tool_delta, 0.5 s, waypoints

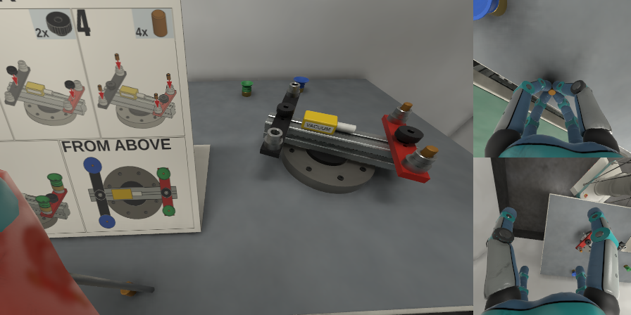R 489 -102 90, 0 100 0, -83 0 56, 126, tips 0 -73 123, 72 0 123, 0 72 123, -72 0 123. L -620 240 464, 0 100 1, 100 0 -5, 7, tips 0 10 122, 10 0 122, 0 -10 122, -10 0 122. Base. Head 34 46. Camera 258, 0 72 70, 100 0 0

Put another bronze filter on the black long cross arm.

Rr500500500 L497544460500500500493t500493496i488500493m500511494r511500494 E500500
